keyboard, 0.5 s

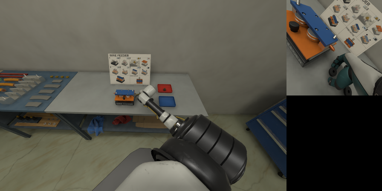R -4 659 564, 0 100 0, -31 0 95, 35, tips 15 22 124, 23 72 125, 7 72 125, -10 40 66, -21 39 59. Base. Head -43 47. Camera 675, 0 73 68, 100 0 0

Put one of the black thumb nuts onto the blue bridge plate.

> x11 thumb 0 5 0 index 0 -6 0 middle 0 -10 -1 ring 0 1 0 little 0 0 1
